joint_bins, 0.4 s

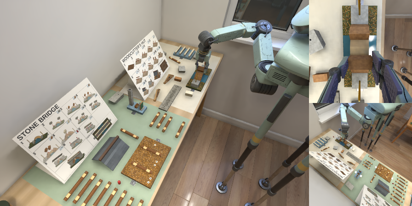R joints 61 112 -79 123 -74 96 137, 619 -14 106, 6 -20 -98, -96 -28 0, 47. Torso joints 592. Base. Camera 102 983 887, 48 -50 -72, -72 -69 0

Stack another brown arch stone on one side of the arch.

127 125 120 130 121 123 130 81 128 128 128 128
